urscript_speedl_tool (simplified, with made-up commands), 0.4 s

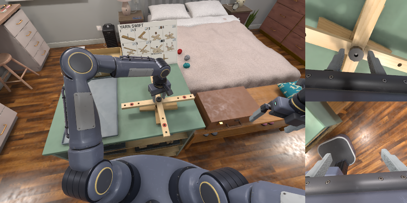R 443 440 207, 0 100 0, 93 0 -37, 110. L 36 593 440, 0 100 0, -91 0 -41, 50. Base. Camera 693, 0 82 58, 100 0 0

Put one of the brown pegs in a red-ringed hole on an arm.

right: speedl(in_tool([0.000, 0.000, 0.000, 0.00, 0.00, 0.00]), a=5)
right: rq_move(0)
left: speedl(in_tool([-0.011, 0.102, -0.095, 0.00, 0.00, -0.25]), a=5)
left: rq_move(138)
set_base([0.000, 0.000, 0.000])
